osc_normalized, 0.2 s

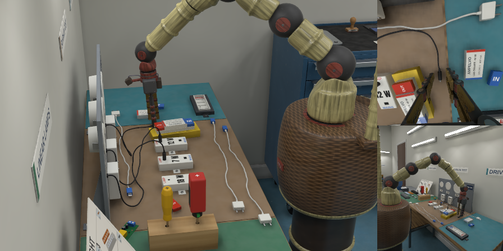R 624 -344 44, -7 1 -100, -8 -100 -1, 33. Base. Camera 815 1536 982, -16 -87 -46, -98 18 0

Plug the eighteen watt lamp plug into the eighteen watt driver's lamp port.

[-0.003, 0.001, -0.008, -0.001, 0.004, 0.000, 0.49, 0.000, 0.000, 0.000]
